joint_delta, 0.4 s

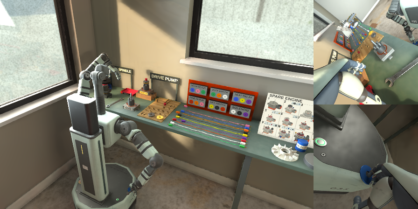R joints 154 115 -79 99 -30 -3 -162, 28 -257 250, -2 -2 -100, 58 81 -3, 35, tips 13 7 93, 13 72 93, 5 37 62, -9 34 55. L joints 153 16 27 49 48 -102 -116, 478 206 986, 0 0 -100, -7 100 0, 81, tips 13 10 103, 18 -89 104, 3 -89 105, -11 -90 102. Torso joints 391. Base. Camera -927 -934 1638, 79 40 -46, 46 -89 2

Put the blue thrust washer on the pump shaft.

R491494500486492481507499i500499500m500500500r500500500 B500500500
